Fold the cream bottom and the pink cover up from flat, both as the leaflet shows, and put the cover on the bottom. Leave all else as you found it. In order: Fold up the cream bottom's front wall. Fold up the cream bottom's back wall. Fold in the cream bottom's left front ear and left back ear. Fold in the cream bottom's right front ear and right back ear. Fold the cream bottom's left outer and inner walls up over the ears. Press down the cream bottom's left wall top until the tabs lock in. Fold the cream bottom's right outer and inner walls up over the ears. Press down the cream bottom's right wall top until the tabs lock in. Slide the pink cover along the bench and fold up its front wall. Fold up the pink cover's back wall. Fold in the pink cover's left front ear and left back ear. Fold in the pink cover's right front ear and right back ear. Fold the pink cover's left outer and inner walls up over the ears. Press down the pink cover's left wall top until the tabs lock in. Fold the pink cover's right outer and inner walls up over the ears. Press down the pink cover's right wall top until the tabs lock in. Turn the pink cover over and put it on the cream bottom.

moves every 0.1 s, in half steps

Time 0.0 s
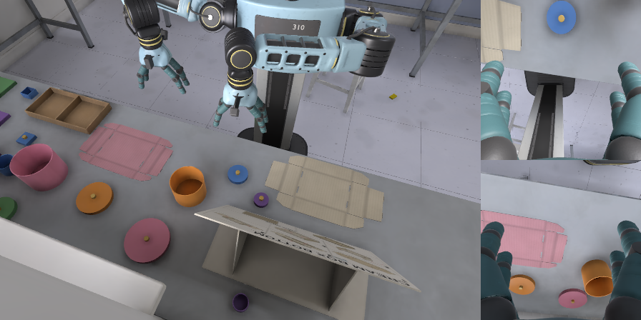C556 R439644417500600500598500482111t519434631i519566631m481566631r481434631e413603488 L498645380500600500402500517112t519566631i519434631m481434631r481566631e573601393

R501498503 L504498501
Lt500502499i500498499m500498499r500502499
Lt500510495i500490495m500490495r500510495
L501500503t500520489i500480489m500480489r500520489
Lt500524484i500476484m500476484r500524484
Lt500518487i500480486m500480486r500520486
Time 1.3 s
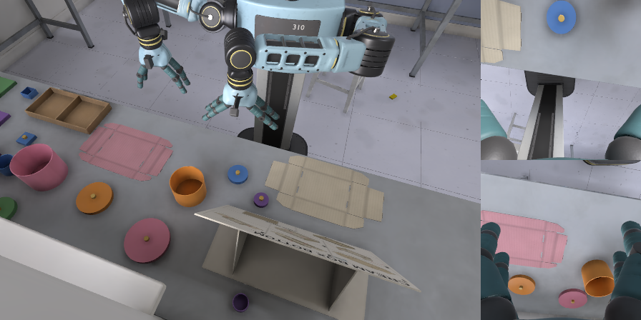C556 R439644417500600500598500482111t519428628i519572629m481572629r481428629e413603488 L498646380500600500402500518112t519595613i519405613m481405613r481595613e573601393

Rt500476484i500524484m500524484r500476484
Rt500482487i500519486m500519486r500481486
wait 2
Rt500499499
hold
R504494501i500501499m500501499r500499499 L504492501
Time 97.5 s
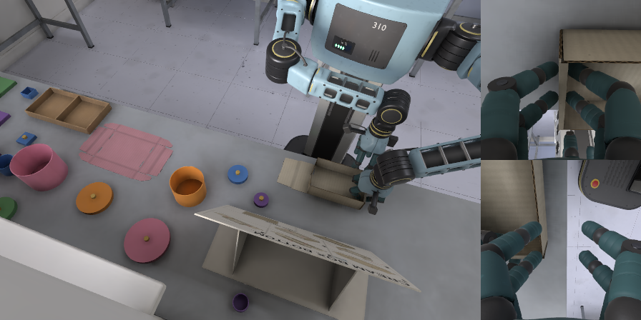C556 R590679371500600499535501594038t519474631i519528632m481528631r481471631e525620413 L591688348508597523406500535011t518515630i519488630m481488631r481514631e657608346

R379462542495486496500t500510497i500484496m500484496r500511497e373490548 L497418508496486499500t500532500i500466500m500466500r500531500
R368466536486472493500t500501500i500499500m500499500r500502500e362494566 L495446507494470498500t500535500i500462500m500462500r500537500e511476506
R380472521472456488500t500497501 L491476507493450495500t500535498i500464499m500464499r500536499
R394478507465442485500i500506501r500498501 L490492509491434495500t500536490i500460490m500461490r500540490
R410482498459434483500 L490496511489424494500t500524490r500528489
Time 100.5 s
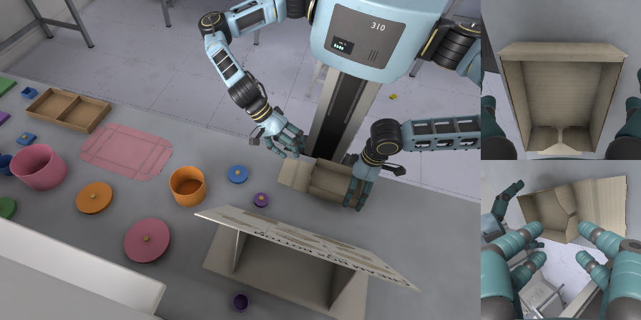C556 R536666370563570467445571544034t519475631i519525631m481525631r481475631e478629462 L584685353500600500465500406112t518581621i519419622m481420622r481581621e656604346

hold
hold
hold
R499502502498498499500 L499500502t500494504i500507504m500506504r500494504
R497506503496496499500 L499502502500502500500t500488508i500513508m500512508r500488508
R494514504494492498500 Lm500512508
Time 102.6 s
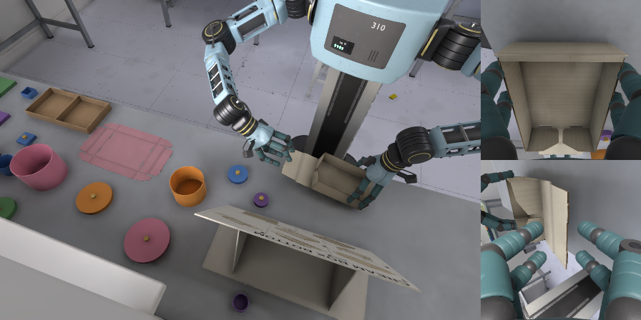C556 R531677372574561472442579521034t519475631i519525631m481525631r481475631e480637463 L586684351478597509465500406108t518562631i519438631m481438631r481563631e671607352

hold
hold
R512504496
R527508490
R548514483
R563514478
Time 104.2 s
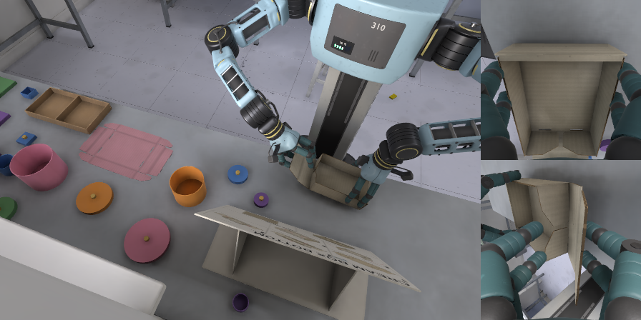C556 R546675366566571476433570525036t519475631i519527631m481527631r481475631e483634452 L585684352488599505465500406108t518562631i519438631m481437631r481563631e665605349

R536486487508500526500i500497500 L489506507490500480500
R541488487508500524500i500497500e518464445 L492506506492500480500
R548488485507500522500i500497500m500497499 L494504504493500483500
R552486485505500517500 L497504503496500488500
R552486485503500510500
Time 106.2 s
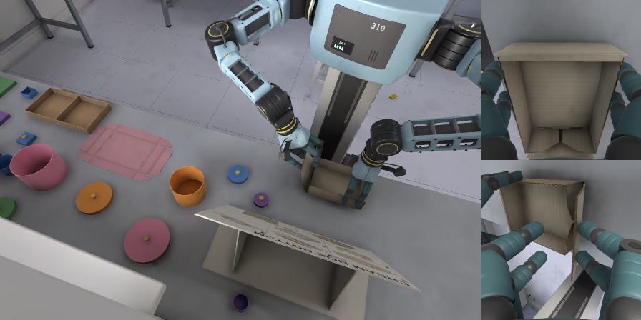C556 R548672366554582480423558528031t519476631i519523631m481524630r481477631e484627445 L584686352500600500465500406108t518562631i519438631m481438631r481563631e655604346

R443500524t500503500i500497500m500497500r500503500
R425500531t500506499i500490498m500491498r500509498
R415502536t500498502i500504502m500504502r500495502
R415506536t500498501
R430528528
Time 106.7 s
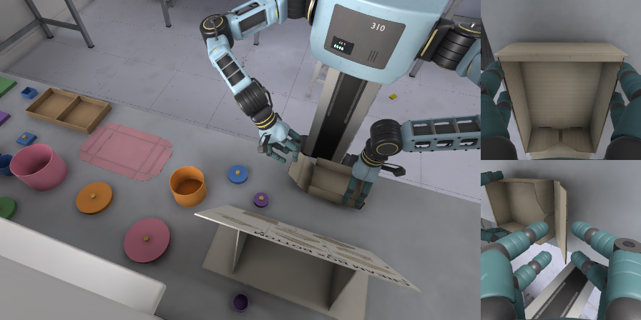C556 R533673371554582480423558528023t519480631i519519631m481520630r481480631e480627454 L584686353500600500465500406108t518562631i519438631m481438631r481563631e655604346

R452552521
R474564512
R489562507i500501500
R499544502
R509522499
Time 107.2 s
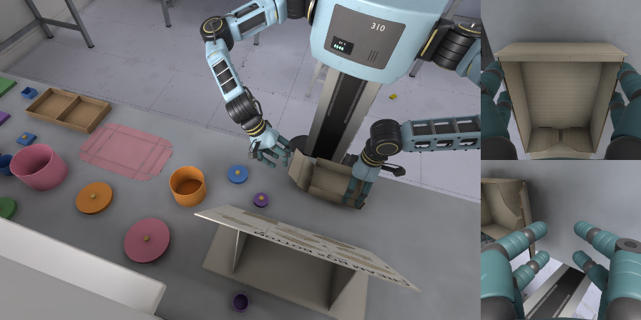C556 R529683373554582480423558528026t519479631i519521631m481521631r481479631e480630458 L584686353500600500465500406108t518562631i519438631m481438631r481563631e655604346

R525498494
R543480488
R555470482
R565470479
R572486477 Lt500486503r500483504
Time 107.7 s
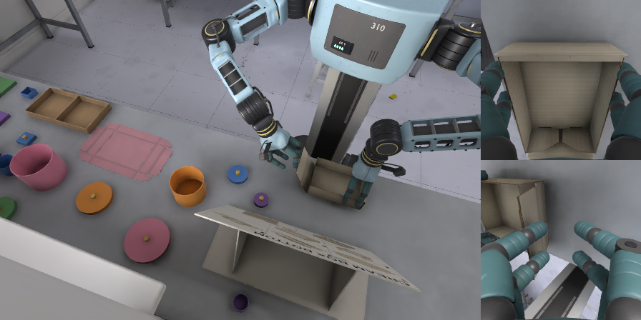C556 R537680370554582480423558528026t519479631i519521631m481521631r481479631e481630453 L584686353500600500465500406108t518562631i519438631m481438631r481563631e655604346

R575506476e523500453
R568516477e524504456
R555514482
R541508487
R531504490
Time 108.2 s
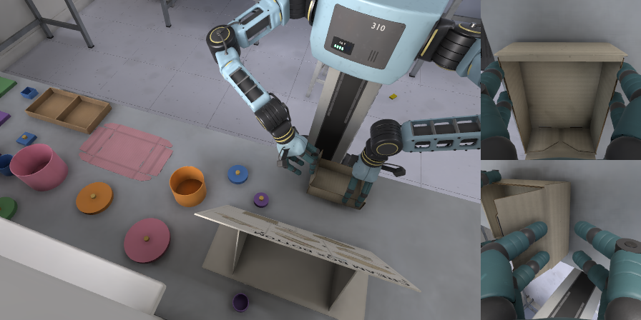C556 R548682365554582480423557528026t519479631i519521631m481521631r481479631e485631446 L584686352500600500465500406108t518562631i519438631m481438631r481563631e655604346

R525506494
R523510495501500503500
R521512495504500512500t500497501
R521512495508500524500r500497501
R524510494516500546500
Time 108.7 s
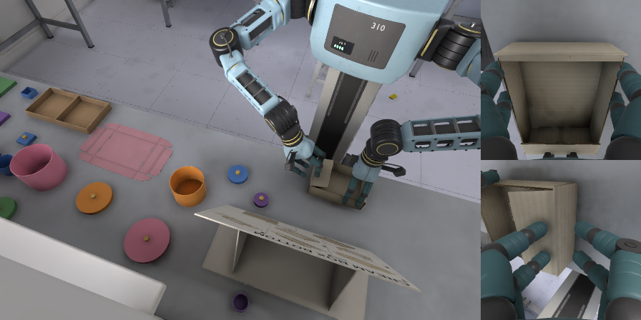C556 R552683364548586482420552530027t519478631i519521631m481521631r481480631e488630441 L584686352500600500465500406108t518562631i519438631m481438631r481563631e655604346

R525510494523500566500t500498500r500497501
R525516494526500575500r500497501
R522522493526500575500
R515518495518502557500t500501500
hold
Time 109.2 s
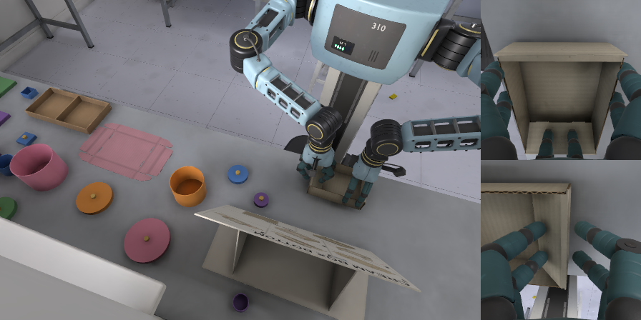C556 R556687363509600498407509535028t519477631i519521631m481521631r481477632e502621424 L584686352500600500465500406108t518562631i519438631m481438631r481563631e655604346

hold
R499500504502500507500r500501500
Rt500501500
Rr500502499
hold
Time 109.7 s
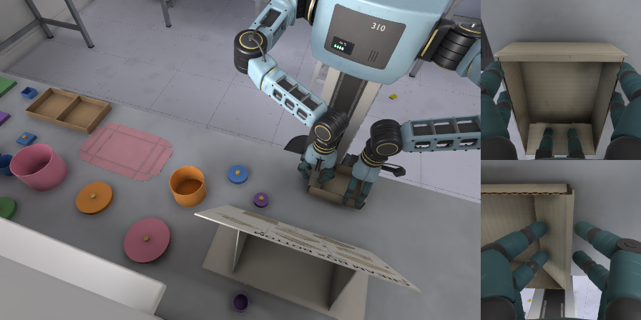C556 R556687363504600499406504535027t519478631i519521631m481521631r481477631e505620422 L584686352500600500465500406108t518562631i519438631m481438631r481563631e655604346

R499500502i500495500m500496500r500506499 Lt500490503i500516504m500514503r500488503
R496500499510500497500r500501500 Lt500497501i500505501m500505501r500496501
R493502495521500495500i500495500m500496500 Lt500501500i500499500m500499500r500501500
R491502495527500495500i500494500m500496500 Lt500503500i500497500m500497500r500503500
R493504495529498496500i500495500m500496500 Lt500504500i500496500m500495499r500504499
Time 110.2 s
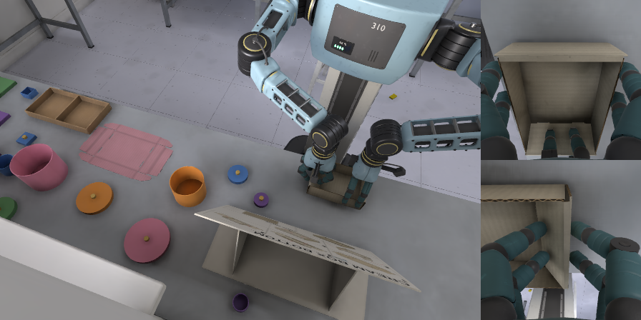C556 R555688362506600507406503535021t519478631i519516631m481517631r481479631e508621420 L584686352500600500465500406112t518564630i519435630m481435631r481565631e655604346

R493504495525498496500i500494500m500496500 Li500497500
R494506498521498495500i500499500m500496500 Lm500499500
R496506499517500495500m500495500 Lt500501500
R498506499511500498500m500495500
R497504501509500499500t500501500i500497499m500499500r500502500
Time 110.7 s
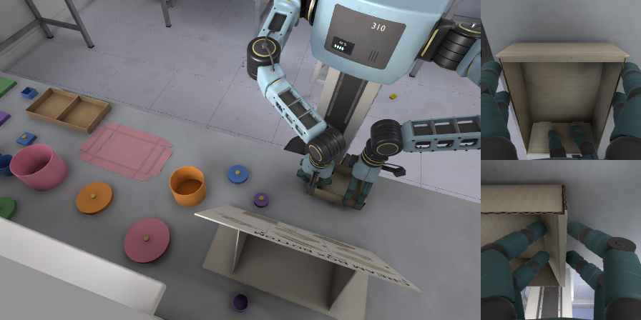C556 R554689361509597521406501535018t519478631i519513631m481511631r481479631e514623417 L584686352500600500465500406112t518568630i519432630m481433630r481568630e655604346

Rt500512496i500482492m500485493r500518494
Rt500522490i500469481m500472482r500532484
Rt500527487i500464474m500465474r500537477 Lr500500501
Rt500522489i500469477m500469477r500532479
Rt500519490 Li500501500
hold
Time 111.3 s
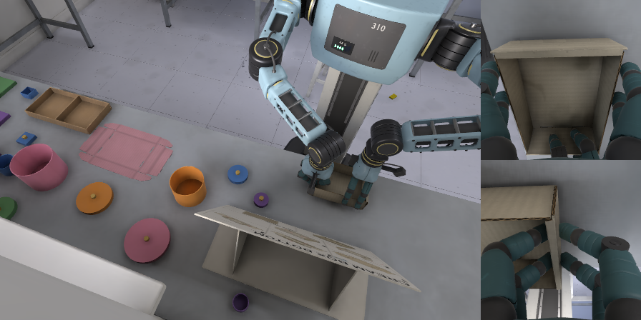C556 R554689361509597523406500535000t518487628i519503627m481504628r481488628e515623417 L584686352500600500465500406112t518568630i519432630m481433630r481568631e655604346

hold
hold
R499498504
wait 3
L499498502t500502498i500498499m500497498r500502498
L499496502
L499494502i500498499
L501488503
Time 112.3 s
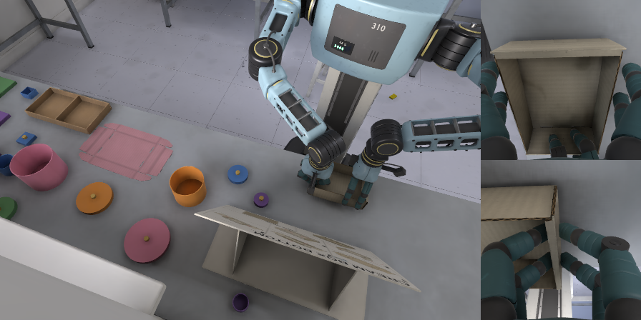C556 R554689362509597523406500535000t518487628i519503627m481504628r481488628e515623417 L584685352500600500465500406112t518570629i519431629m481431629r481569629e655604346

L501466509
L503444520
L507446551e509476505
L515462584e502476505
L518482610e496482501
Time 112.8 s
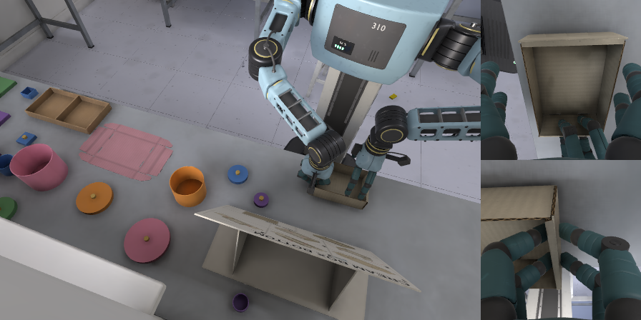C556 R554689362509597523406500535000t518487628i519503627m481504628r481488628e515623417 L584678356499600500465500406112t518570629i519430629m481430629r481570629e657600347

L520492617
L515496590
L510498555
hold
hold
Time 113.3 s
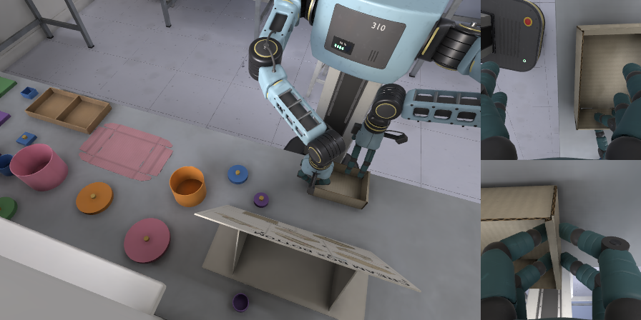C556 R554689362509597523406500535000t518487628i519503627m481504628r481488628e515623417 L588677373500600500465500406112t518570629i519430629m481430629r481570629e656599347

hold
L499500504
L496500505t500496502i500505502m500505502r500495502
L479500516t500490502i500511502m500511502r500489502
L460500528t500490502i500511502m500510502
L444502539t500486501i500514501m500514501r500486501
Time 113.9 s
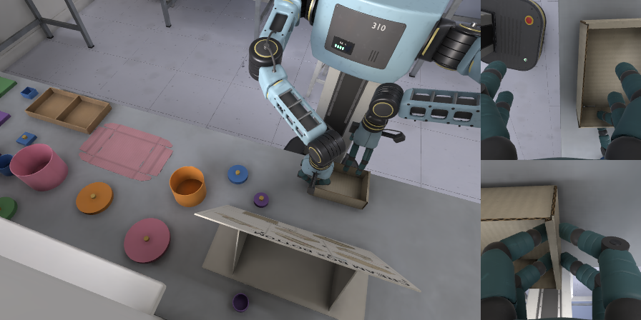C556 R554689362508597523406500535000t518487628i519503627m481504628r481488628e515623417 L586677375500600500465500406106t518561631i519439631m481438631r481561631e652599346

L434502542t500487500i500512500m500513500r500487500
L429504538t500488500i500512500m500513500r500488500
L428504530t500488500i500511500m500513500r500488500
L434506519t500496501i500505501m500506501r500494501
L444510508t500486499i500520499m500521499r500479499
